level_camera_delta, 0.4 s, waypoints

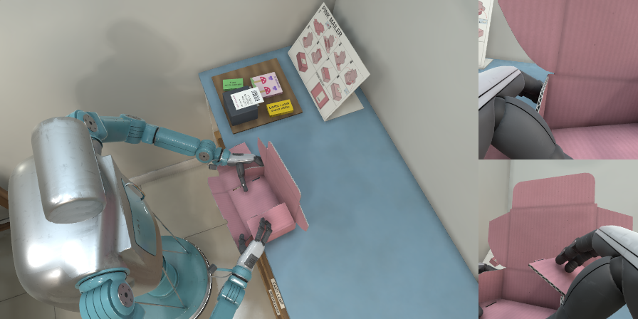R -5 1263 360, 2 49 87, 73 -61 33, 86, tips 15 -4 124, 21 97 125, 3 97 125. L 20 1329 569, 53 53 -66, -84 28 -46, 96, tips 22 13 122, 21 -106 124, 4 -106 126. Base. Camera 1354, -4 90 44, 100 4 0

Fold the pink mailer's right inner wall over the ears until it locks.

R500500501500500500499t500500500i500501499m501500500 L500504499502500499495t484495499i502498500m500500500 B500499500
